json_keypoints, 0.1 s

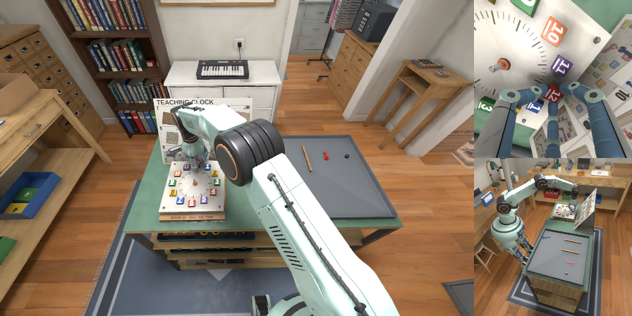R 545 385 77, 2 2 -100, 100 4 2, 24, tips 0 -18 146, 18 10 147, -19 11 146. Base. Head 0 50. Camera 47 210 702, 64 0 -77, 0 -100 0
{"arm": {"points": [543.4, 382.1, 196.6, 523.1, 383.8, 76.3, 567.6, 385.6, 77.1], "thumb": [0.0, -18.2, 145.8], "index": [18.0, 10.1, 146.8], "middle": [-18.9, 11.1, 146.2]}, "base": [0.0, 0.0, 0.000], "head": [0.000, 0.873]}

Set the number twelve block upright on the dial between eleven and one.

{"arm": {"points": [542.6, 381.5, 190.5, 530.6, 383.8, 70.2, 560.4, 385.0, 71.0], "thumb": [0.0, -12.0, 142.7], "index": [4.7, 5.0, 141.1], "middle": [-5.8, 6.8, 141.0]}, "head": [0.002, 0.873]}
